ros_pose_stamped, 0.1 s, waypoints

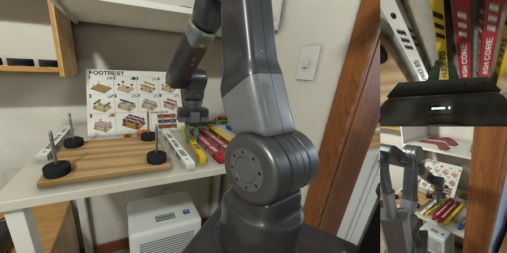R 378 -220 29, 0 1 -100, -66 -75 -1, 19. Base. Camera 12 324 286, 54 -79 -30, -82 -58 4
pose: {position: {x: 0.3776, y: -0.2203, z: 0.0287}, orientation: {x: -0.935, y: 0.355, z: 0.001, w: 0.004}}
gripper: {position: 0.0193}
base: {forward: 0.0000, left: 0.0000, turn_left: 0.000}

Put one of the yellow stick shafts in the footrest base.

pose: {position: {x: 0.3777, y: -0.2191, z: 0.0307}, orientation: {x: -0.937, y: 0.327, z: -0.040, w: 0.118}}
gripper: {position: 0.0000}
base: {forward: 0.0002, left: -0.0007, turn_left: 0.000}
